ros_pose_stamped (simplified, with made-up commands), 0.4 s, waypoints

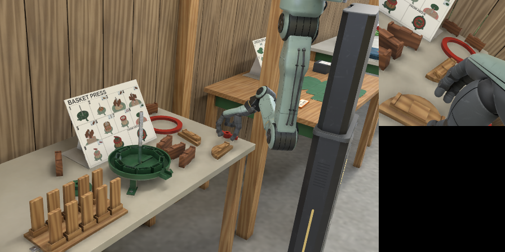R 361 -210 84, 7 16 -98, 99 -11 6, 42, tips 20 25 149, 31 86 150, 9 87 150, -14 49 80. Base. Camera -248 1508 930, 39 -83 -41, -89 -45 8
pose: {position: {x: 0.3611, y: -0.2100, z: 0.0835}, orientation: {x: -0.741, y: -0.666, z: -0.081, w: 0.033}}
gripper: {position: 0.0421}
thumb: {thumb_x: 0.0196, thumb_y: 0.0254, thumb_z: 0.1486}
index: {index_x: 0.0312, index_y: 0.0863, index_z: 0.1501}
middle: {middle_x: 0.0087, middle_y: 0.0869, middle_z: 0.1498}
ring: {ring_x: -0.0136, ring_y: 0.0486, ring_z: 0.0799}
base: {forward: 0.0000, left: 0.0000, turn_left: 0.000}

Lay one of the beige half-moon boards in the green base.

pose: {position: {x: 0.3668, y: -0.2107, z: 0.0717}, orientation: {x: -0.738, y: -0.669, z: -0.078, w: 0.039}}
gripper: {position: 0.0337}
thumb: {thumb_x: 0.0196, thumb_y: 0.0294, thumb_z: 0.1486}
index: {index_x: 0.0312, index_y: 0.0802, index_z: 0.1501}
middle: {middle_x: 0.0077, middle_y: 0.0819, middle_z: 0.1498}
ring: {ring_x: -0.0136, ring_y: 0.0486, ring_z: 0.0800}
